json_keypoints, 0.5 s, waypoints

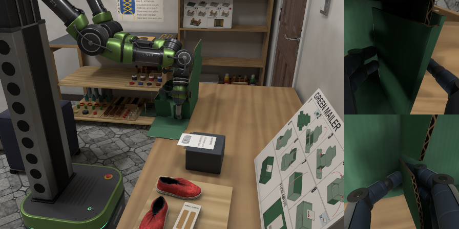R 619 -107 818, -4 21 -98, -1 98 21, 0, tips 0 -6 142, 12 8 147, -12 8 147. L 598 123 835, 16 -1 -99, 6 100 0, 67, tips 0 42 145, 12 -44 147, -12 -41 147. Base. Camera 795 -1217 1378, -17 88 -44, 98 18 -1
{"right": {"points": [623.8, -132.4, 934.8, 618.7, -116.9, 815.5, 618.5, -97.3, 819.7], "thumb": [0.0, -5.5, 142.1], "index": [11.5, 7.9, 146.6], "middle": [-11.5, 8.2, 146.9]}, "left": {"points": [579.5, 124.0, 953.3, 600.8, 166.5, 834.9, 596.0, 79.5, 834.8], "thumb": [0.0, 41.6, 145.3], "index": [11.5, -44.2, 146.6], "middle": [-11.5, -41.1, 146.6]}, "base": [0.0, 0.0, 0.000]}

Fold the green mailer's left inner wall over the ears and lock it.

{"right": {"points": [620.7, -132.3, 923.3, 614.1, -117.2, 804.0, 613.9, -97.7, 808.2], "thumb": [0.0, 4.0, 138.0], "index": [11.5, -5.4, 140.7], "middle": [-11.5, -5.2, 140.9]}, "left": {"points": [578.9, 122.5, 951.9, 599.6, 161.3, 833.4, 595.8, 82.0, 833.4], "thumb": [0.0, 32.6, 145.3], "middle": [-11.5, -42.1, 146.6]}, "base": [-0.1, 0.0, 0.000]}
